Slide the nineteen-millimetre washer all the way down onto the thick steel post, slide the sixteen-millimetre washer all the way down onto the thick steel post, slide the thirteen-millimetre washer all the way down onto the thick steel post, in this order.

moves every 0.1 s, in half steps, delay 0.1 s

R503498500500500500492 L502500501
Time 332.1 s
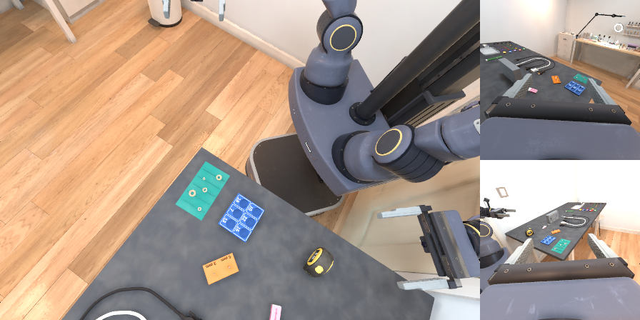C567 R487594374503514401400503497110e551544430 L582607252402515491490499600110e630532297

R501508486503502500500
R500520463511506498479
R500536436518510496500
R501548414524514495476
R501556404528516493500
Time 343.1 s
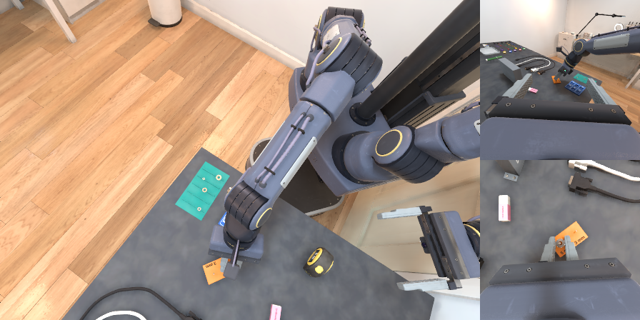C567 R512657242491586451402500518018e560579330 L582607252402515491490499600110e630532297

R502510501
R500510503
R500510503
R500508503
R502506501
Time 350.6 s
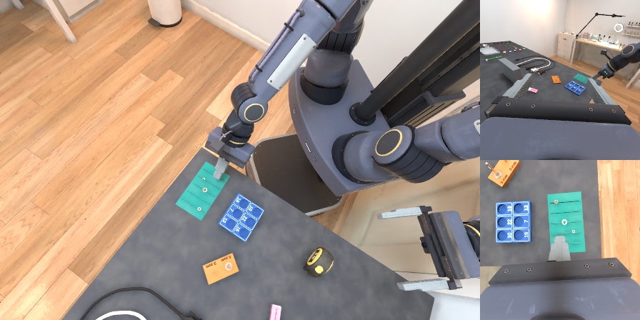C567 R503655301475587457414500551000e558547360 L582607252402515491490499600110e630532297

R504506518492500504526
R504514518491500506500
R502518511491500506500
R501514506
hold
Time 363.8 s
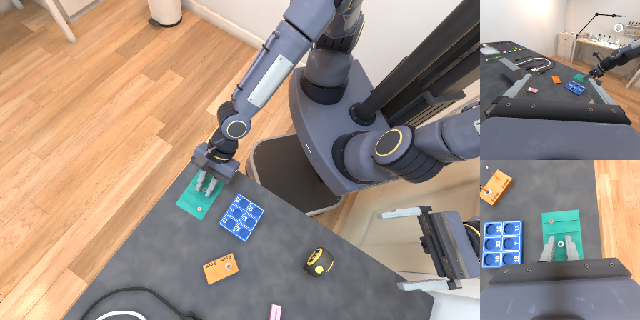C567 R494661291472583452414500551020e549555356 L582607252402515491490499600110e630532297

R500504503
R500504503500498500497
R500498503500500500500
hold
hold
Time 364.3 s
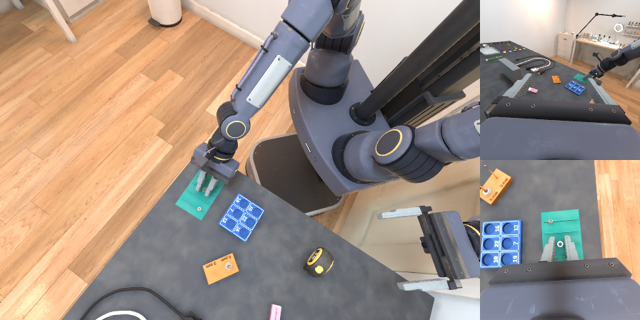C567 R494662291472583452414500551017e549555356 L582607252402515491490498600110e630532297

hold
R502498501
hold
hold
hold
R500500503500498500497
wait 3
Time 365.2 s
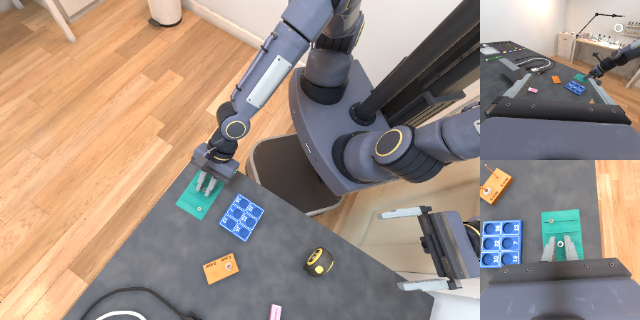C567 R494662291472583452414500551017e548555356 L582607252402515491490499600110e630532297

R502500501500500500497
hold
R503500502500500500497
hold
hold
R502490501
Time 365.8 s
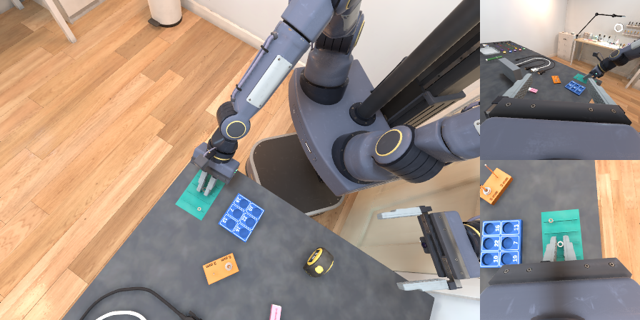C567 R494662291472583452414500551012e548555356 L582607252402515491490498600110e630532297

R502480501
R499468502
R500464503
R502472501
R502488501
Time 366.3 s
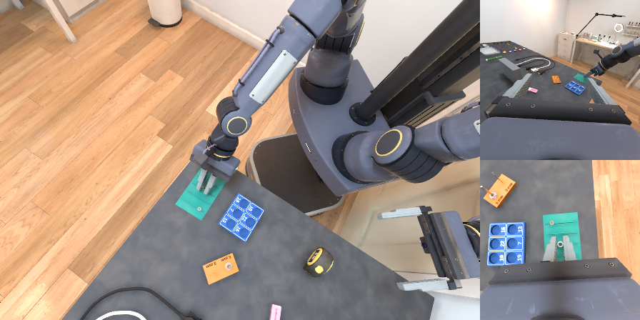C567 R494656291472583452414500551012e553552356 L582607252402515491490498600110e630532297

hold
hold
R507484483500496500496
R517470460500490500500
R527464433500486500500
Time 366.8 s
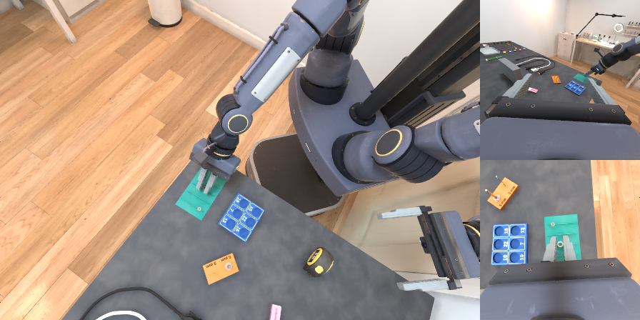C567 R494653289473583451413500549012e556552354 L582607252402515491490499600110e630532297

R532470416499484502500
R537476403499482502500
R536484404499480502500
R538490401500480500500
R538498401498480499500
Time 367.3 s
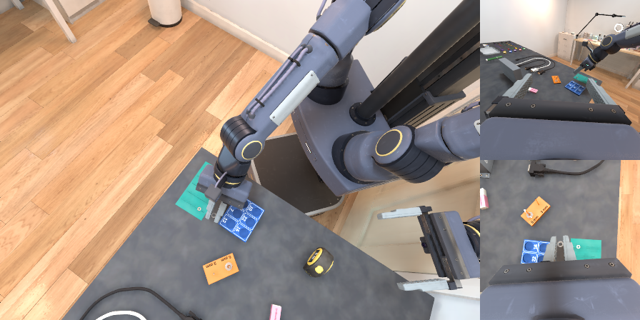C567 R503648266480583448406500535012e562560343 L582607252402515491490498600110e630532297

R537506403498480499500
R536512407497482500500
R529518427499486502500
R521518451499488502500
R508510479
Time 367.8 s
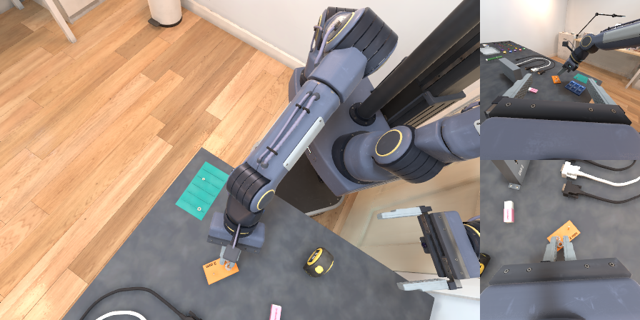C567 R511651243488583446402500520012e562573333 L582607251402515491490498600110e630532298

R502502494
hold
hold
R502500504
R502502504
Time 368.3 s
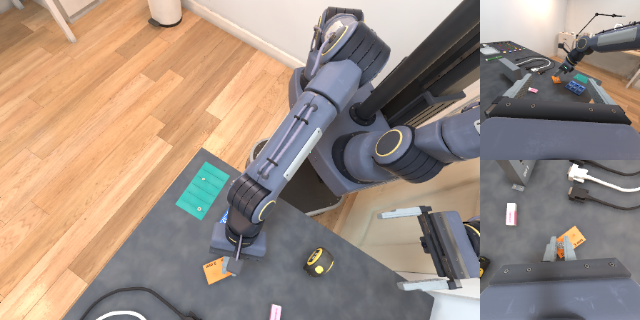C567 R512652241489583445402500518012e561574332 L582607252402515491490499600110e630532297

R503504502
R502504501
R500504503
R500502503
R500502503
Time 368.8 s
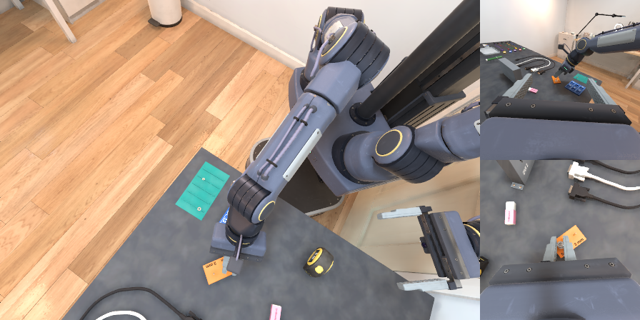C567 R512653242489583445402500518012e561575332 L582607252402515491490498600110e630532297

R502502501
R502502501
R500502503
R500502503
R500504503
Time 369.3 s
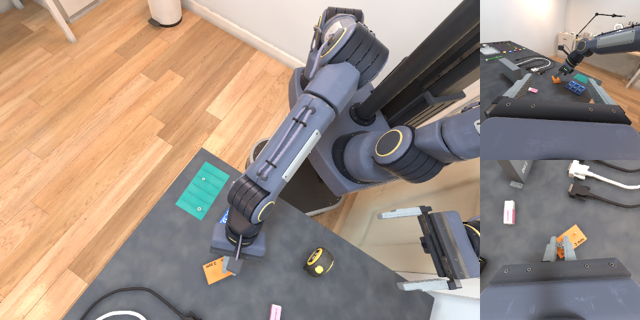C567 R512654242489583445402500518012e561575332 L582607252402515491490499600110e630532297

R502508501
R502508501
R500508503
R500508503
R500510503
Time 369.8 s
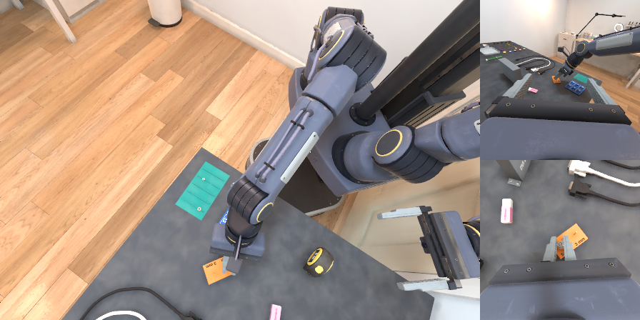C567 R512657242489583445402500518012e561576332 L582607252402515491490498600110e630532297

R502508501
R502508501
R502508501
R500508503
R500506503
